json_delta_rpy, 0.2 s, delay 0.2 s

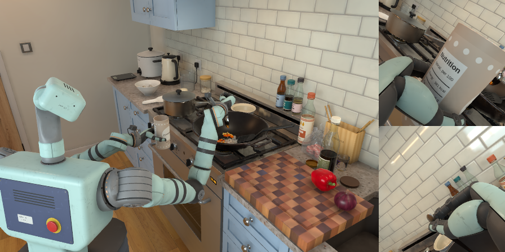R 669 -397 289, 89 46 -1, 46 -88 11, 0, tips 13 35 105, 18 44 106, 3 45 105. L 515 -169 139, 23 -95 -21, -97 -24 2, 52, tips 12 -7 104, 18 -71 105, 4 -73 105. Camera -519 -593 721, 86 26 -44, 27 -96 -3

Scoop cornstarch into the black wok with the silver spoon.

{"right": {"middle": {"middle_x": 0.3, "middle_y": -1.1, "middle_z": -1.1}}, "left": {"grip": 0.47}}
